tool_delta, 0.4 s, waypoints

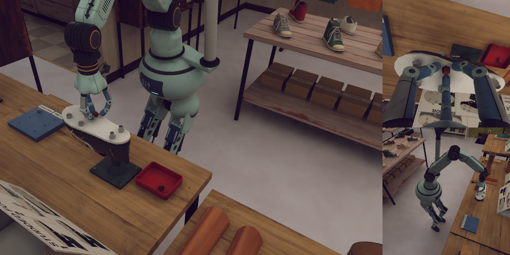R -274 589 811, 0 100 0, 65 0 -76, 26, tips 0 -21 147, 18 11 147, -18 10 147. Base. Camera 1561, 4 61 79, 100 -6 0

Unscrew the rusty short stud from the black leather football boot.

R500500500500500611501t500500500i500500500m500500500 B500500500
